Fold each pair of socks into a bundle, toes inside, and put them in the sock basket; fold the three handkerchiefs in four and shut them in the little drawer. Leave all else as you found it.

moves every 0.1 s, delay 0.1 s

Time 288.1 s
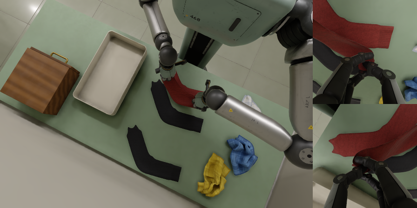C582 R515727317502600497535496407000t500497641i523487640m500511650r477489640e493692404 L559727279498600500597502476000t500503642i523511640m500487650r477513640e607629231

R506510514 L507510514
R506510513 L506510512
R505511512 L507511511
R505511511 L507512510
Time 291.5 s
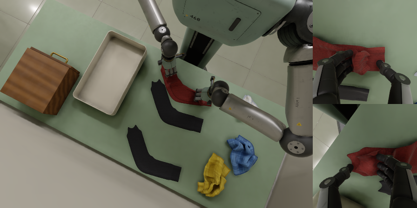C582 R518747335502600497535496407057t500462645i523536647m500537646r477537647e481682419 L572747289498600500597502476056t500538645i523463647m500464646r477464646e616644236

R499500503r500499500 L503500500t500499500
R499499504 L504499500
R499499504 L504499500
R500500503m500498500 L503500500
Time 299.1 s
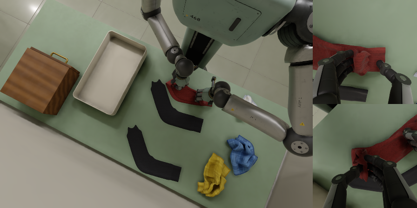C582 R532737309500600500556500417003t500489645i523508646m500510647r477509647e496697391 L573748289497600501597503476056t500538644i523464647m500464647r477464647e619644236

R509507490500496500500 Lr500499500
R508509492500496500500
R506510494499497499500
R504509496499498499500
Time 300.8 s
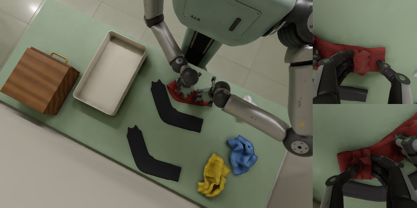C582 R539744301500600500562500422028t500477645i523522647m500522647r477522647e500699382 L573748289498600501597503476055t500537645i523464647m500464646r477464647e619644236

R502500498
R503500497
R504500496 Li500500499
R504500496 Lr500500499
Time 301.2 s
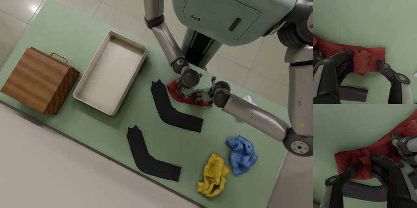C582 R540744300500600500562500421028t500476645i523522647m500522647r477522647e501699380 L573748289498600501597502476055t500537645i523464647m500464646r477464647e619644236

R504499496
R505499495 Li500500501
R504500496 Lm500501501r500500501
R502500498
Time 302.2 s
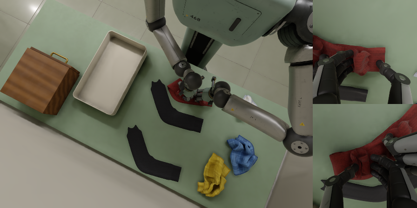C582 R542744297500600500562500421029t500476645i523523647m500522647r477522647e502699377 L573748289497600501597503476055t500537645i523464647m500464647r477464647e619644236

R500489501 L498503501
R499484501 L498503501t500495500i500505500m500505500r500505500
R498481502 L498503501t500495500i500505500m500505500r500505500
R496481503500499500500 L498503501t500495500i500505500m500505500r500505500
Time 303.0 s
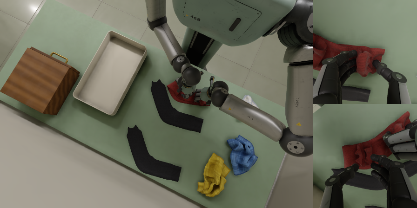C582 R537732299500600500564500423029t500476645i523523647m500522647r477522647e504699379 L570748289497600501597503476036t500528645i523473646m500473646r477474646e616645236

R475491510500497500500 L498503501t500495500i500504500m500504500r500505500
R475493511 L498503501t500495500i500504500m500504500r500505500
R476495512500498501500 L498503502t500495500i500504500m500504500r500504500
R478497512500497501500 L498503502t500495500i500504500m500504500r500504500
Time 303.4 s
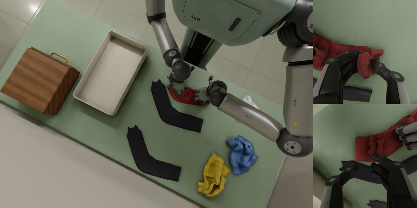C582 R526728303500600500567499426029t500476645i523523647m500522647r477522647e503698385 L569748290498600500597502476026t500522645i523478646m500478646r477479646e614645236

R479498511 L498503501t500495500i500503501m500503501r500504500
R479498511500498500500 L498503501t500495500i500503501m500503501r500504501
R479498512500498500500 L498503502t500496500i500503501m500503501r500504501
R479498513500498500500 L498503502t500496501i500504501m500503501r500504501
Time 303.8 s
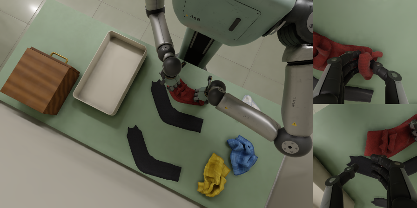C582 R517727308500600500570500428029t500476645i523523647m500522647r477522647e502697392 L568748290498600500597502476016t500517645i523483646m500483646r477484646e612645236

R479499513500498500500 L498503501t500496500i500504500m500503500r500504500
R479499513500498500500 L499503501t500495500i500504501m500504501r500504500
R479499513500498501500 Li500504500
R480499512500498501500 Lm500504501
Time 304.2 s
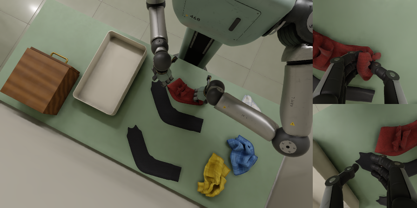C582 R507726314501600500572499430029t500476645i523523647m500522647r477522647e502694400 L567748290498600500597502476009t500514645i523488646m500487646r477489646e611646236

R481499512500498500500 Lt500490496i500503499m500504499r500504499
R485499510 Lt500481491i500508497m500509496r500509496
R490500508500499501500 Lt500479490i500509497m500510496r500510496
R495500504 Lt500485493i500506498m500509497r500506498
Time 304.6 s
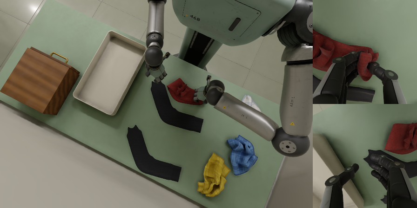C582 R499726319501600500573499432029t500476645i523523647m500522647r477522647e504692405 L567748290498600500597502476003t500509644i523493645m500488646r477494645e610646236

L501503501t500488494i500503499m500509497
Lt500490495i500501500m500508498r500501500
Lt500492496i500499500r500499500
Lt500493497m500507499r500499501
Lt500494498i500499501m500506499r500499501
R500499501t500498500i500502500m500502500r500502500 Li500499501
R498499501t500494500i500505500m500506500r500506500 L500499501r500499500
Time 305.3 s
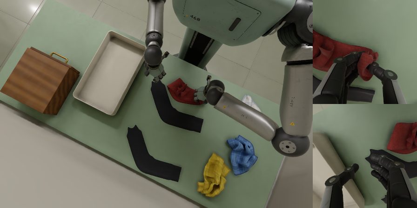C582 R499726319500600500574500432029t500476645i523523647m500522647r477522647e504692406 L567748290498600500597502476004t500508644i523494644m500487646r477495645e610646236

R496500502500499500500t500491500i500509500m500509500r500509500 L498495501500501499500t500495497
R495500503500498500500t500489500i500511500m500511500r500511500 L496490502t500496498i500499500m500506499
R493499503500498500500t500488500i500511500m500511500r500511500 L494485503499502499500t500497499i500498501m500505499r500499501
R492499503500497500500t500488500i500511500m500512500r500511500 L493484504499502499500
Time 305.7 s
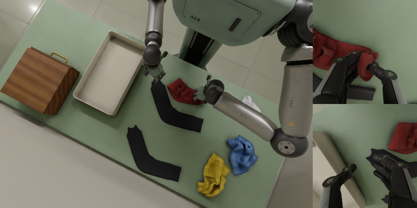C582 R497726320500600500575500434044t500469645i523530647m500530647r477531647e504692407 L566745290499600500597501475004t500508644i523494645m500487647r477495645e608645235

R492500503500497500500t500488500i500512500m500512500r500512500 L491485504500502499500t500497499r500499501
R492500503500498500500t500487500i500512500m500512500r500512500 L490485505500504499500t500498499m500504499
R492499503500498500500t500487500i500512500m500512500r500512500 L488485505500505499500r500499500
R491499504500497500500t500487500i500512500m500512500r500512500 L486486506500504500500t500499499i500499500e474488499
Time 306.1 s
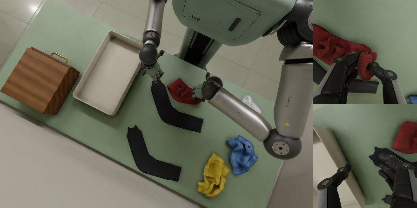C582 R493726321500600500577500437072t500455645i523544647m500544647r477544647e506691407 L562739292500600500596500471004t500509644i523492646m500487647r477494646e600642235

R491500504500497500500t500487500i500512500m500512500r500511500 L484488506500504500500m500503499e470484499
R492500503500497500500t500486500i500511500m500511500r500511500 L484489507500505500500t500499500e469483501
R492499503500497500500t500488499i500511499m500511499r500511499 L484491508500505500500e472487503
R492499503500498500500t500490500i500511499m500511499r500512499 L484494508500505500500t500497499m500504499e476492504
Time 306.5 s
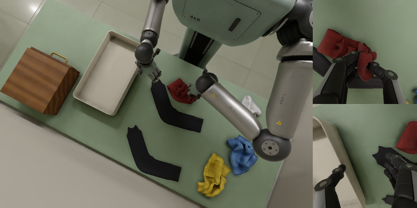C582 R490726322500600500580500440101t500440645i523559647m500559647r477558647e508691407 L555733294500600500594500465005t500510645i523491646m500487647r477493646e588636234

R492500503500498500500t500491500i500509500m500509500 L484496508500505500500e475491505
R491499503500497501500t500494500i500505500r500505500 L485499509500505500500e473489506
R492499504500497501500 L484501510500506500500t500498499m500503499e474492508
R492499504500497500500 L485502511500507500500e480500508
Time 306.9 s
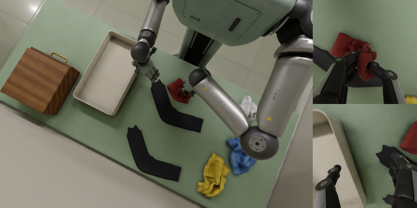C582 R486726323500600500582500443124t500429645i523571647m500571647r477570646e509691407 L548732297500600500590500457005t500510645i523491646m500487647r477493646e576631237

R492499503499497500500t500499500 L485503511500507500500
R492499502499498500500 L485504512500507500500
R492500503500498500500 L486505511500507501500
R492500503500497500500 L486505511500506501500
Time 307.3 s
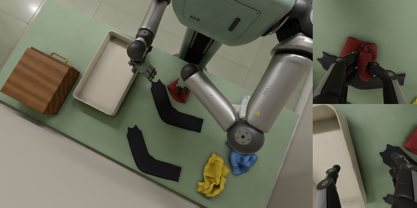C582 R482726324500600500585499447126t500428645i523570647m500571647r477571647e511691407 L541733302501600500585499448005t500510645i523491646m500487647r477493646e567632241

R492499503500497500500 L487506511500506500500
R492499503500497501500 L488508510500507500500
R492499503500498501500 L489509510500507500500
R493499503500498500500 L490510510500506501500
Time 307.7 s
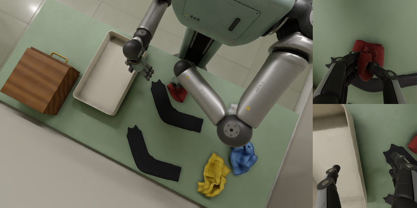C582 R478726325500600500587500450126t500428645i523570647m500571647r477571647e512692405 L535736307500600500580500440005t500510645i523491646m500487647r477493646e561635245

R494499502500498500500 L491510509500505501500
R496500502500498500500 L494509506500504500500
R497500502 L496506504500503500500
L499502503
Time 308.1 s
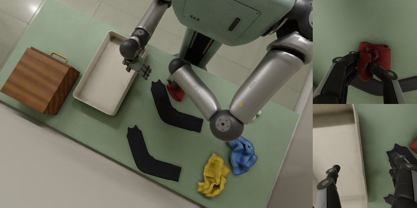C582 R475726326501600500588499453126t500428645i523570647m500571647r477571647e513692404 L531741310500600500575500434005t500510645i523491646m500487647r477493646e557639249

hold
hold
L501500500
hold
hold
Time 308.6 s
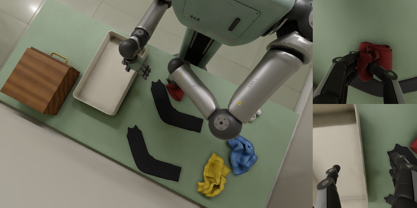C582 R474726326501600500588499453126t500428645i523570647m500571647r477571647e513692404 L530742311500600500574500433005t500510645i523491646m500487647r477493646e556639250

L501500500
R502499500
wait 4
L501500501t500499499i500499500r500499500
L500500502t500504500i500495500m500498499r500494501
L499501503t500512501i500488501m500491500r500486501
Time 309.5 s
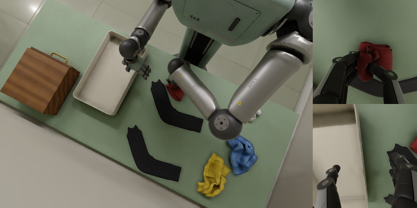C582 R474726326500600500588499453126t500428645i523570647m500571647r477571647e513692404 L530742311500600500574500433005t500510645i523491646m500487647r477493646e556639250

L498501503t500516501i500485501m500488500r500484501
L498500503t500515500m500490500
L499500503t500512500r500493500
L499501502t500509499
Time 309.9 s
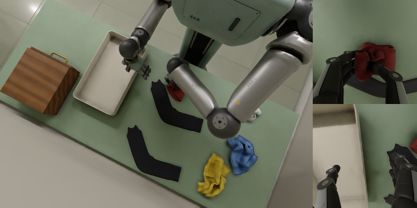C582 R474726326501600500588499453126t500428645i523570647m500571647r477571647e513692404 L529742312500600500574500433028t500523645i523477647m500477647r477478647e555640251

L499501502
L499500502
L499500502
L499501502t500501500
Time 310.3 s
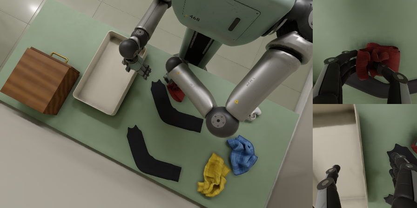C582 R474726326501600500588499453126t500428645i523570647m500571647r477571647e513692404 L528743313500600500574500433038t500531644i523475647m500475647r477475647e555640252

L498501503t500499501
L497500504t500498501
L496499505t500497501
L495499506t500496500
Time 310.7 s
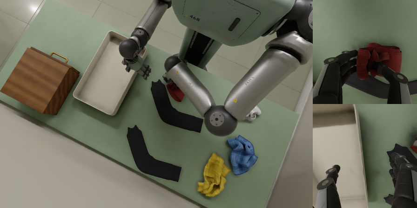C582 R474726326501600500588499453126t500428645i523570647m500571647r477571647e513692404 L527743314500600500574500433038t500531645i523475647m500475647r477475647e553641253

L495500506
L495500506t500497500e492497506
L495499506t500497500e492498507
L495499506
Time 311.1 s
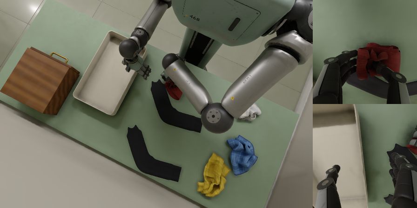C582 R474726326501600500588499453126t500428645i523570647m500571647r477571647e513692404 L524743316500600500574500433035t500528645i523475647m500475647r477475647e551641255

L496500505
L498500504
hold
hold
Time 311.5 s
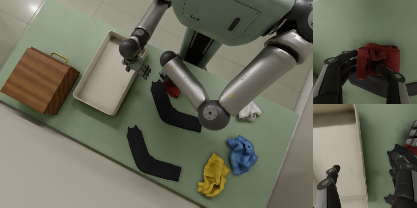C582 R474726326501600500588499453126t500428645i523570647m500571647r477571647e513692404 L522743318500600500574500433033t500526645i523475647m500475647r477475647e549641257

Lt500499499
L501498500t500500499i500499500m500499500r500499500
L500492502t500505500i500496500m500496500r500496500
L500484503t500507500i500495500m500495500r500495500
L500479503
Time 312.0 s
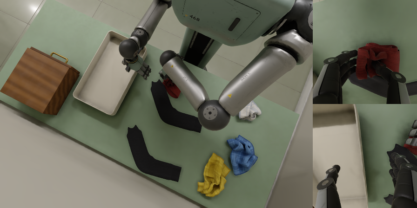C582 R474726326501600500588499453126t500428645i523570647m500571647r477571647e513692404 L522742318500600500574500433035t500527645i523474647m500474647r477474647e548640257

L501476500
L506477494500498500500e497473493
L512480485500496500500e503469488
R501499500500499501500 L518483476500495500500e517477479
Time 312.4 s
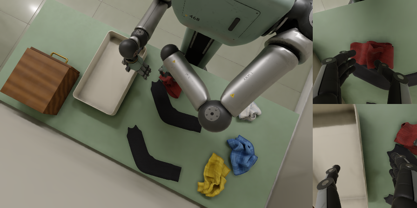C582 R474726326501600500588499453126t500428645i523570647m500571647r477571647e513692404 L522732318500600500575500434044t500532645i523470647m500470647r477470647e547633255

L522485469500495500500
R502499500500500500500 L523488466500496500500
L523491465500496500500
L519495467500496499500
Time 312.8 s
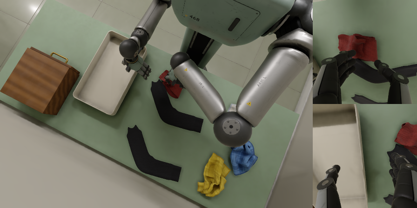C582 R474726326500600500589500454126t500428645i523570647m500571647r477571647e513692404 L531725305500600500579500439045t500533645i523470647m500470647r477470647e558624245

L515498470500496499500
L512499471500496500500
L511499470500496500500
L512500469499496500500e530492489
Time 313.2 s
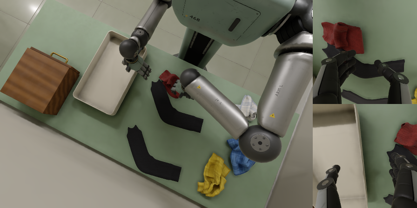C582 R474726326500600500589500454126t500428645i523570647m500571647r477571647e513692404 L538724291500600500583500444045t500533645i523470647m500470647r477470647e573621236

L511500469499496500500
L510499468500496500500e535498491
L509499468500496500500
L509500468500496500500
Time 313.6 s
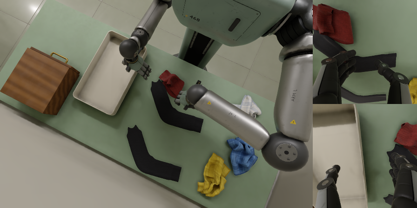C582 R474726326500600500589500454126t500428645i523570647m500571647r477571647e513692404 L542724277500600500586500449045t500533645i523470647m500470647r477470647e588618231

L508500468500496500500
L507500467500496500500
L506500466499496500500
L505500465499496500500
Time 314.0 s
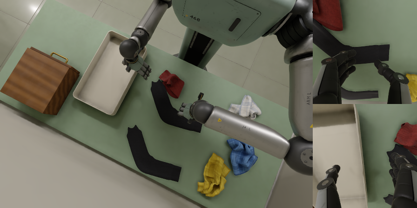C582 R474726326500600500589500454126t500428645i523570647m500571647r477571647e513692404 L545724262500600500589500455045t500533645i523470647m500470647r477470647e600617229

L504500465500496500500
L503500465500496500500e511495500
L503500465499496500500e508494500
L502500464499496500500e506497500
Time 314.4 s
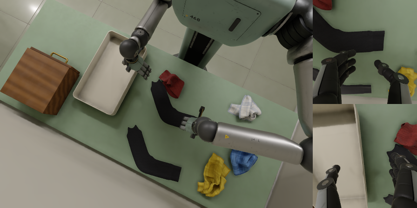C582 R475726326500600500589500454126t500428645i523570647m500571647r477571647e513692404 L547725246500600500592500460045t500533645i523470647m500470647r477470647e607615229

Re498503498 L501501463500496500500e505499500
L500501463500496501500e502498500
L499501463499496500500e497500500
L499501465499497500500e494502499
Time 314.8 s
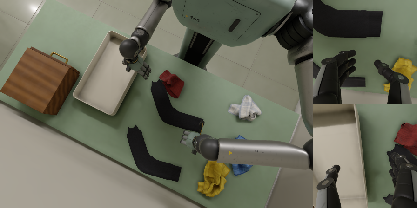C582 R474726326500600500589500454126t500428645i523570647m500571647r477571647e513692404 L547725230500600500594500466045t500533645i523470647m500470647r477470647e609614229

L498501469500497500500
L498501474500497500500
L498501482
L498499491499499500500
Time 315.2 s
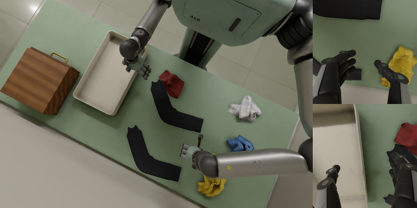C582 R474726326500600500589500454126t500428645i523570647m500571647r477571647e513692405 L547726215500600501596500471045t500533645i523470647m500470647r477470647e607614229

L499499498
hold
L501499501
hold
hold
